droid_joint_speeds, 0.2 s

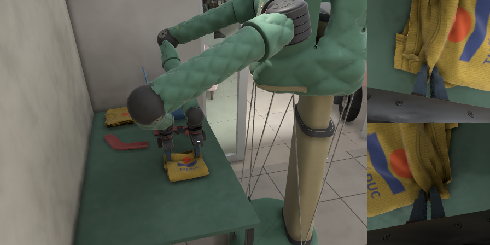R joints 72 11 -127 112 55 -62 99, 426 92 36, -1 0 -100, 29 -96 0, 8. L joints 75 36 -124 111 58 -57 -75, 560 134 38, 0 0 -100, -29 96 0, 8. Torso joints 911. Base. Camera 303 1301 923, 12 -86 -50, -99 -10 -7

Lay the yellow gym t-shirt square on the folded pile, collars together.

[0.05, 0.01, 0.05, 0.08, 0.04, -0.06, 0.01, 0.96, 0.06, 0.04, 0.02, 0.09, 0.03, -0.05, 0.01, 0.94, 0.000, 0.000, 0.000, 0.00]
